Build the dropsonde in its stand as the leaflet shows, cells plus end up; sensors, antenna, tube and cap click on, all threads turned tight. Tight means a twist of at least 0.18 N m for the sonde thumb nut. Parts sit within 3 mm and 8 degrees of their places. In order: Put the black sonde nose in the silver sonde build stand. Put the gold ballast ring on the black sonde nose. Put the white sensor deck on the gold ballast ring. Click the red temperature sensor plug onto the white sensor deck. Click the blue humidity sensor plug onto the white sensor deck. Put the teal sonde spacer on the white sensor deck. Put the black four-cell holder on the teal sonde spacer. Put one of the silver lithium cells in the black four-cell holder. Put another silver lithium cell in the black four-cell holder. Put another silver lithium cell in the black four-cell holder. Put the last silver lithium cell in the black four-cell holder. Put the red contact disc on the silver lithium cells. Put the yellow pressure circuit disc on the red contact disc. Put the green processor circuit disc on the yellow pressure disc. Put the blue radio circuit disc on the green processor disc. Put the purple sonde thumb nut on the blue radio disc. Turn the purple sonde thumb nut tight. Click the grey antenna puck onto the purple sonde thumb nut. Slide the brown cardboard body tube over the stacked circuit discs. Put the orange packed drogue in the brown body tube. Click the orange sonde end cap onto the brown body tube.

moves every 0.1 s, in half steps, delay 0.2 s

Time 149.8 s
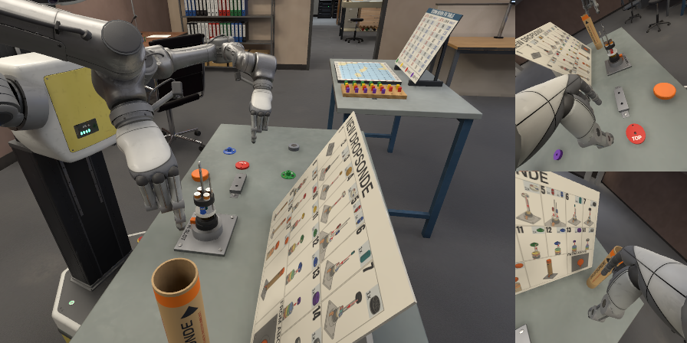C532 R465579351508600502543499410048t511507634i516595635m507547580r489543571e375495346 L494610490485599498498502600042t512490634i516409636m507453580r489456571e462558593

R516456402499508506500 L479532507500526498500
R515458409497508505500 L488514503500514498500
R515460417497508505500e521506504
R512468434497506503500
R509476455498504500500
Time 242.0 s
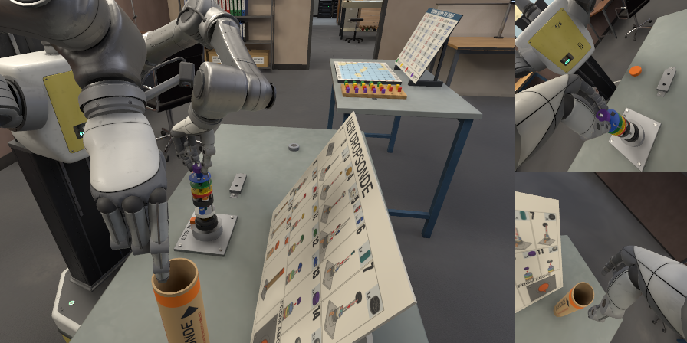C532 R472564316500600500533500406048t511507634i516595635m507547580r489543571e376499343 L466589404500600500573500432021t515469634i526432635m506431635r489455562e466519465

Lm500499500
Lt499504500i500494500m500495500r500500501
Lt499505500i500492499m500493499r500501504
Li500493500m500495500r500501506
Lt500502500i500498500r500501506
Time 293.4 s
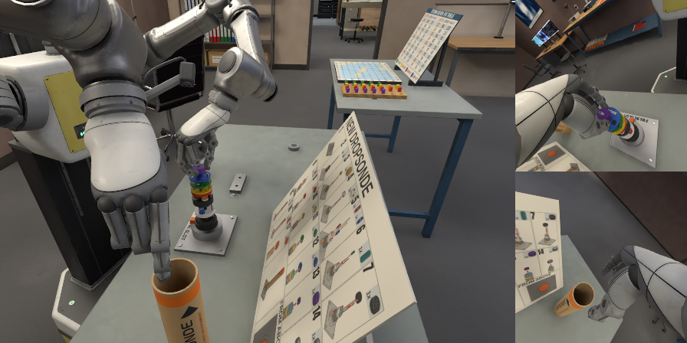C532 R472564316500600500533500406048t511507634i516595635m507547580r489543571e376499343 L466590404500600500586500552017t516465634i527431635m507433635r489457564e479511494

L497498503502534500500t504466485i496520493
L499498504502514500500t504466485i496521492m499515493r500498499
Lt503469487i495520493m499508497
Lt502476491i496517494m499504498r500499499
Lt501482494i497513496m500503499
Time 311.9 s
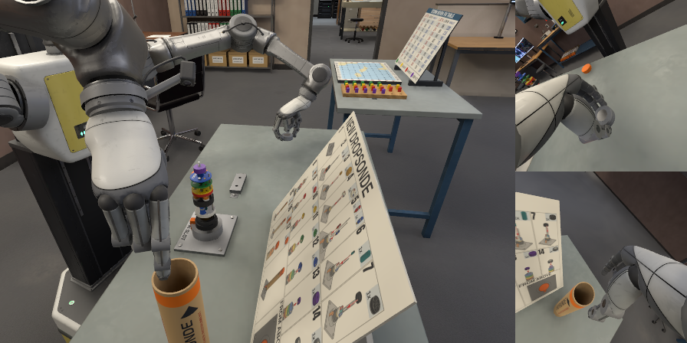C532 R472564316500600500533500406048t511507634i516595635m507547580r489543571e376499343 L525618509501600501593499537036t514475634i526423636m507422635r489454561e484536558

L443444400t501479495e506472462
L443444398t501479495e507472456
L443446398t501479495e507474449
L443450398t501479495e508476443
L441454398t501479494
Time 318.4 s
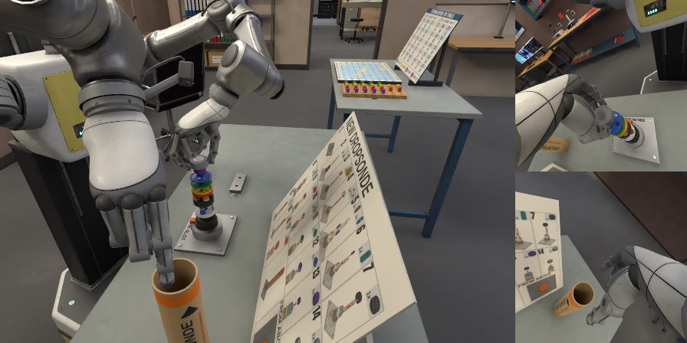C532 R472564316501600500533500406076t510496634i521608636m504567623r489543571e376499343 L466586404499600501593500538036t514475634i526424635m506424634r488454560e481517492

Rm501517500 Lt504466489
Lt504466489
Lt504466489
R502506502t501505501i500495501m500496500 L501520504t503468490i498516496m500514496
R507526505500502500500t501508501i500492501m500492500 L501514504t503471492i498514497m500513497
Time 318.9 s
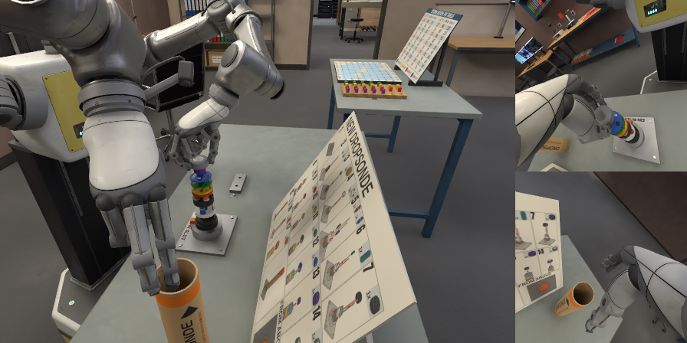C532 R472564316501600500533500406103t509490633i525613635m506612636r489543571e376499343 L466586404499600501593500538036t514475634i526424635m506424634r488454560e481517492

R512544508t502510501i500490501m500489500 L501506504t502481496i499509498m500508498
R511552506t502510500i500490500m500489500 L501498504t500495500i500502500m500502500
R507550505t502510500i500490500m500489500 L499494504t500500499i500499500m499500500
R503546505t499500500i500501500m500499500 L499494504t500500499
R499542506t500506500i500498500m500496499r500500499 Li500499500m500500499
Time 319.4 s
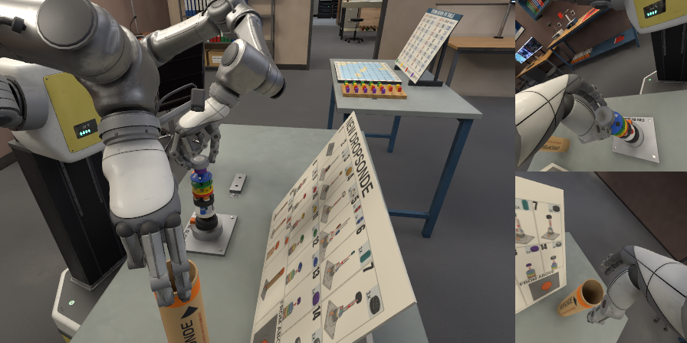C532 R474574317500600500532500405080t511503634i525599636m506599636r489543571e379501342 L467585404499600502593500538038t514477634i526423635m507423635r488454560e481517492

R497540505t500501500i500499500m500498500r500500501 Lt500499500m500499499
R498532502t500502500m500495500r500500501 L498490502t500503500i500497500m500496500
R498518502t500503499i500497499m500495500 L501474504t499508500i500492500m500492500r500502504
Rm500495500 L506460511500496500500t499504500i500496500m501496500r500502505
Rt501503500i500497500m500495500 L521464522500490500500t499504500i500495500m501495500r501501506
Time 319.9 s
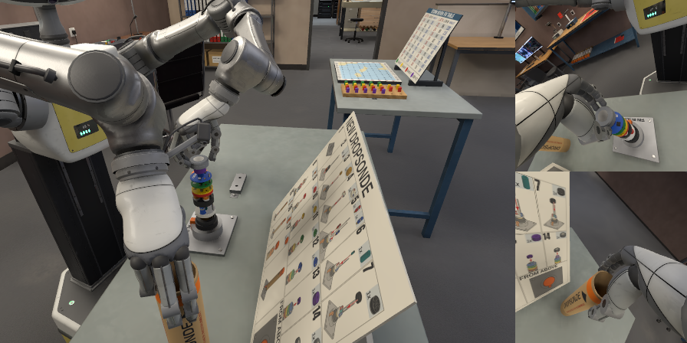C532 R475585317500600501532500405071t511507634i525596636m506593635r489543572e382505341 L467583404500600502593500538044t514479633i526420635m506419635r488454560e480516492

Rt501505500i500495500m500495500 L539476539500484500500t499505500i500494500m500494500r501501506
Rt501505500i500494500m501495500 L561488556500476500500m500494501r500501505
Rt501505500m501495500 L576494569498468500500m500497501r500501504
Rt501504500i500495500m500495500 L585496580498464500500e510496584
Rt500499500i500495500m499500500 L592494584500462498500e506496583
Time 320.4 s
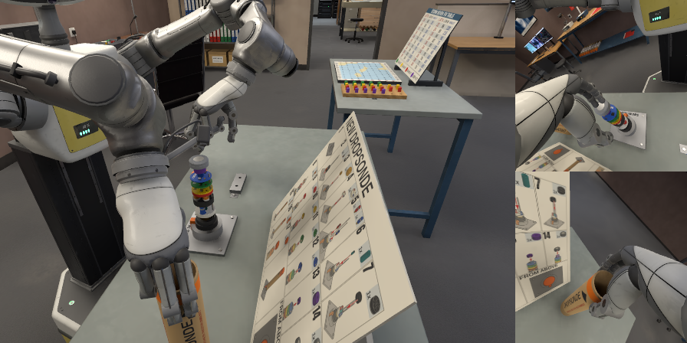C532 R474585317500600501532500405056t513514634i525588635m507585635r489543572e382505341 L477577413499600502586500552061t512488634i526410635m507410635r489457570e481512502

Ri500495500m500501500 L592494582500462498500e504502577
Ri500495500 L592496582500462500500
Ri500499500 L592500584500462500500
Rt501510500i500498500m500495499r500500499 L592504582500462498500
Rt501519498i500495499m500491498r500500497 L590510583500464498500
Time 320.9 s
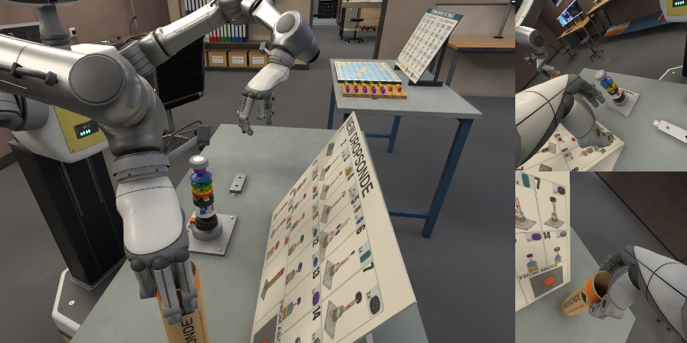C532 R474585317501600500532500405055t512512634i525582635m507585636r489543572e382506341 L503576435499600501562500579062t512488633i526410635m507410636r489457571e483511526

Rt502523496i499490498m499489497 L589516581502464498500
Rt501521496i499489498r500500497 L586524577502464498500
Rt501522496i499487498m500488497r500500497 L582528574500466498500
Rt501521496r500500497 L579534573500466498500e505524523
Rt501521496r500500497 L579538571500466498500
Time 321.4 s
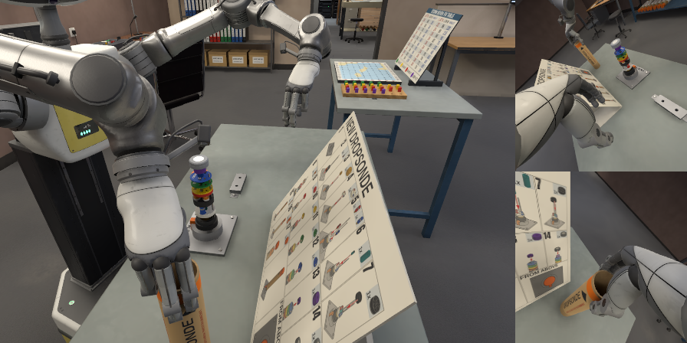C532 R475585317500600500532500405049t513517634i525583635m506583635r489543568e382506341 L528580457499600500531500595062t512488633i526410635m507410636r489457571e483516542

Rt501521496r500501497 L578542569500468498500
Rt501522496r500501497 L576546569502468498500
Rt501522496r500501497 L576546567502468498500
Rt501522496 L576546567500468498500
Rt501522496r500501498 L576546567500468498500
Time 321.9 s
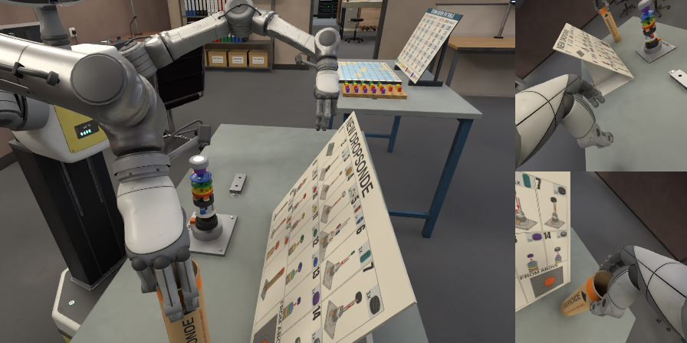C532 R475585317500600500532500405049t513516634i526582635m507582635r489544563e382506341 L550592476499600500501500600062t512488633i526410635m507410636r489457571e484524549

Rt501522496 L576546565500468498500
Rt501522496r500502499 L570544560502470498500
Rt501522496 L561538554502474498500
Rt501522496 L545526539502480498500
Rt501522496 L530516524500486498500
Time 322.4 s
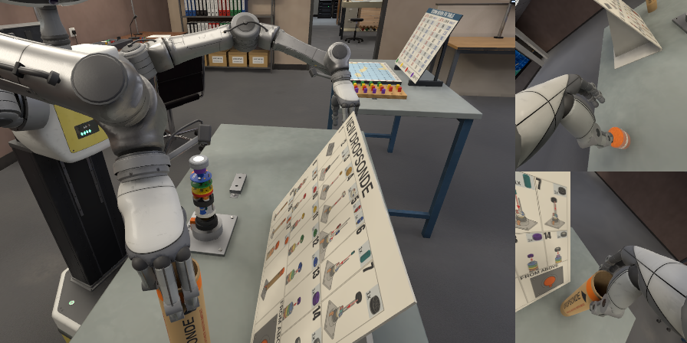C532 R475585317500600500532500405049t513516634i526582635m507582635r489546560e382506341 L570605494499600500472500596062t512488633i526410635m507410636r489457571e487536550

Rt501522496 L512506510
Rt501522496
Rt501522496 L496498499502500498500
Rt501522496
Rt501522496
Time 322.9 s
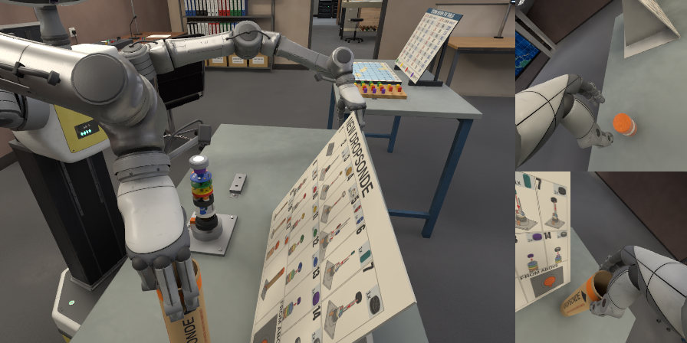C532 R475585317500600500532500405049t513516634i526582635m507582635r489547560e382506341 L576608499500600499464501593062t512488633i526410635m507410636r489457571e489542548

Rt501522496
Rt501522496
Rt501522496 L495496497
Rt501522496 L495496495
Rt501522496
Rt501522496
Rt501522496
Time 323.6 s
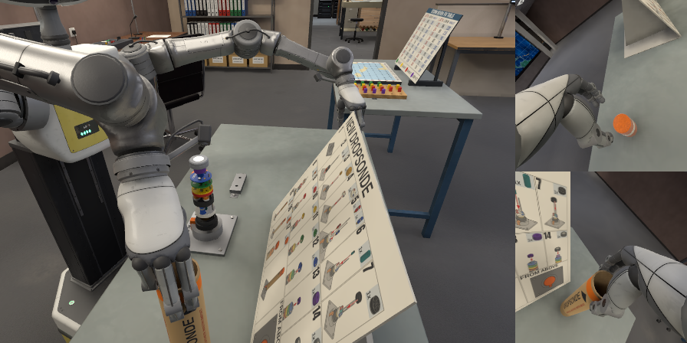C532 R475585317500600500532500405049t513516634i526582635m507582635r489547560e382506341 L576608499501600500464500593062t512488633i526410635m507410636r489457571e489542548

Rt501522496
R498488500t501522496
R498468500t501522496
R495448507t501522496
R494436520t501522496
R494426540t501522496
R492422565t501522496
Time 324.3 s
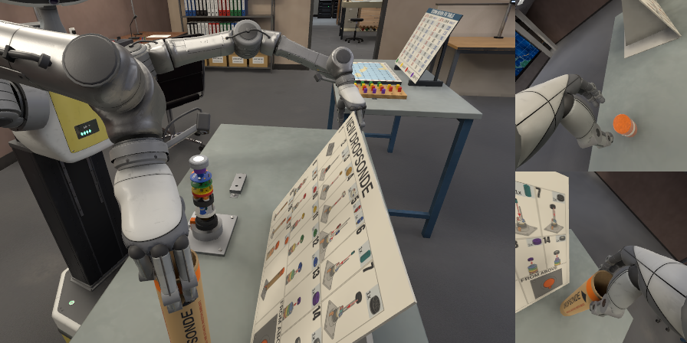C532 R475579318500600500532500405049t513516634i526582635m507582635r489547560e381504341 L576608498501600500464500593062t512488633i526410635m507410636r489457571e489542548

R492418584t501522496 L496498501
R491416592500498502500t501522496
R490416594t501522496e505456540
R489416592t501522496e505454544
R489416592t501522496
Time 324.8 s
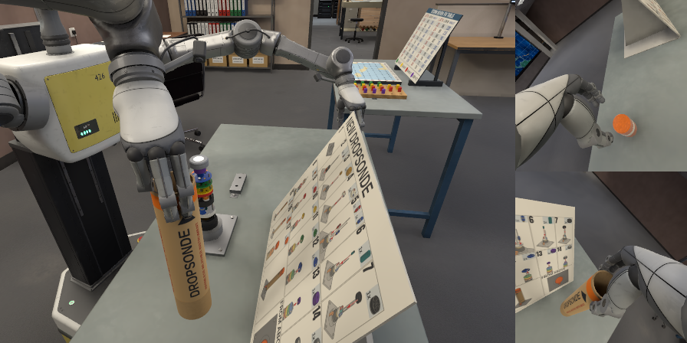C532 R473558336501600500533500405049t513516634i526582635m507582635r489547560e378494348 L576608499501600500464500593062t512488633i526410635m507410636r489457571e489542548

R489416592500498500500t501522496
R489416592t501522496
R489416592t501522496
R490422596502498502500t501522496
R489434603t501522496e517466558
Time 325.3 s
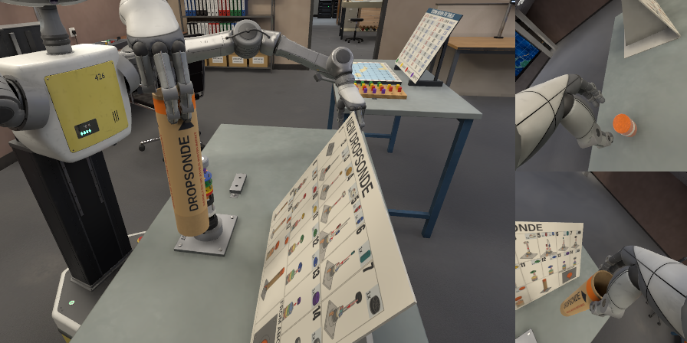C532 R471535361501600500534499406049t513516634i526582635m507582635r489547560e377482359 L576608499501600500464500593062t512488633i526410635m507410636r489457571e489542548

R488450607t501522496e517468562
R486472614500498500500t501522496m499490498e521474559 L496496499
R486492607t501522496e524482552
R488506588t501522496e524488544
R491516563t501522496
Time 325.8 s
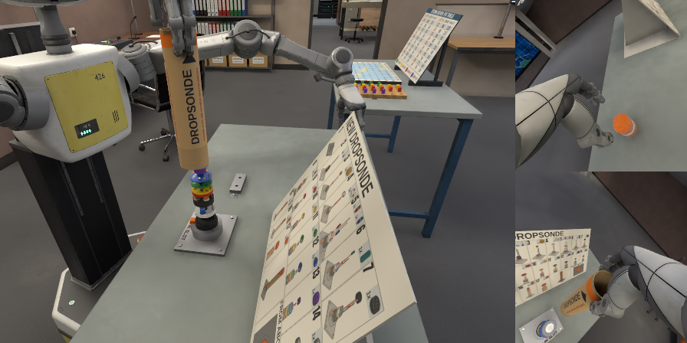C532 R468520390500600500535500406049t513516634i526582635m507582635r489547560e380473375 L576608499501600500464500593062t512488633i526410635m507410636r489457571e489542548

R493526534502498500500t501522496
R495526513t501522496
R496514501t501522496
Rt501522496
Rt501522496
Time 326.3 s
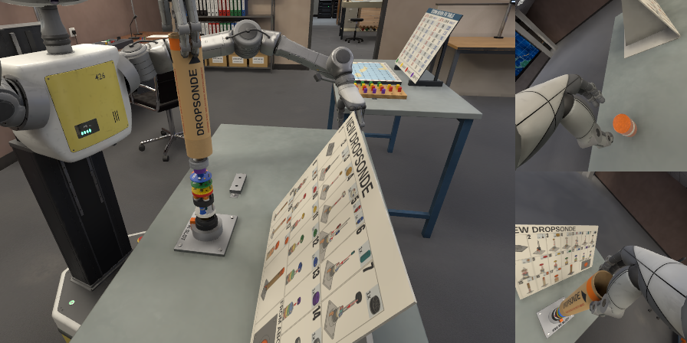C532 R467525405501600500536500407049t513516634i526582635m507582635r489547560e383471381 L576608499501600500464500593062t512488633i526410635m507410636r489457571e489541548

Rt500522496
Rt500522496i498488498
Rt500522496
R495498497t500522496
R495498497t500522496
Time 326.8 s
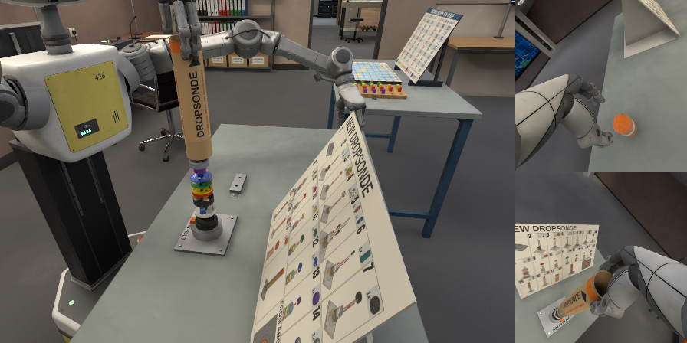C532 R467526405500600501536500407049t513516634i525582635m507582635r489547560e384471381 L576608499501600500464500593062t512488633i526410635m507410636r489457571e489541548

Rt500522496
Rt500522496
Rt500522496
Rt500522496
R495510497t500522496
R495524497t500522496
R495534497500500502500t500522496
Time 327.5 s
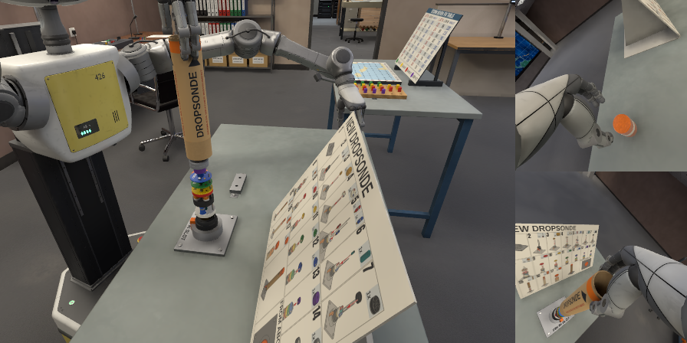C532 R467526405500600501536500407049t513516634i525582635m507582635r489547560e384471381 L576608499501600500464500593062t512488633i526410635m507410636r489457571e489541548

R496538499t500522496
R496538499t499522496
R496532499t499522496
R496520499t499522496
Rt499522496
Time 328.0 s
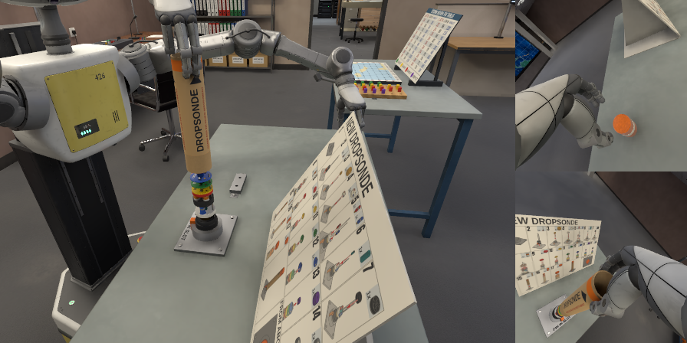C532 R467535404500600501536501407049t513516634i525582635m507582635r489547560e386473379 L576608499501600500464500593062t512488633i526410635m507410636r489457571e489541548

Rt499522496
Rt499522496m500489497
Rt499522496e504498507
R498500498498500498500t499522496
R496504499t499523496i499488498
